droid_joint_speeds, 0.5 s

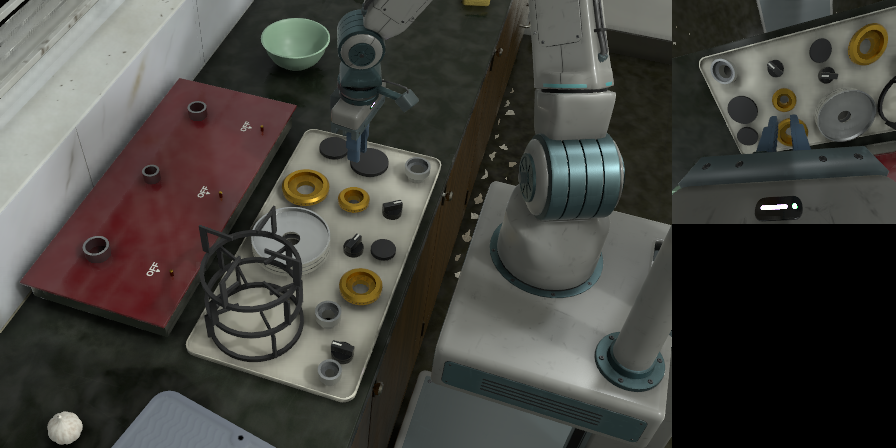R joints -114 -34 -129 131 -47 37 28, 404 -142 140, -1 0 -100, 12 99 0, 17. Torso joints 596. Camera 100 828 1067, 22 -64 -74, -94 -34 1

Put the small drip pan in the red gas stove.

[-0.37, -0.58, 0.05, -0.20, -0.74, 0.17, 0.96, 0.84, 0.001]
